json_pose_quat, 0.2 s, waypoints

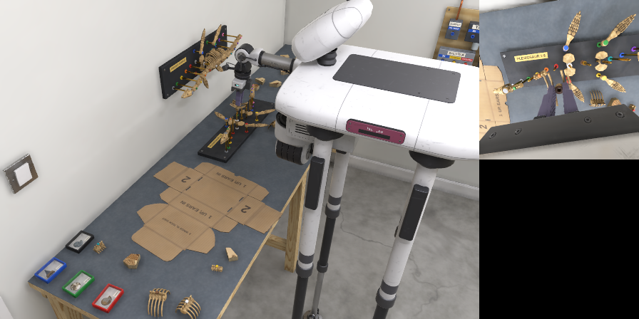R 627 -350 182, 11 2 -99, 12 -99 -1, 14. Base. Camera -120 1069 1062, 37 -71 -60, -89 -46 -1
{"arm": {"position": [0.627, -0.350, 0.182], "rotation": [0.007, -0.996, -0.061, -0.058], "gripper": 0.014}, "base": [0.000, 0.000, 0.000]}

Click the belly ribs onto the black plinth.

{"arm": {"position": [0.635, -0.411, 0.174], "rotation": [0.001, -0.998, -0.018, -0.060], "gripper": 0.000}}
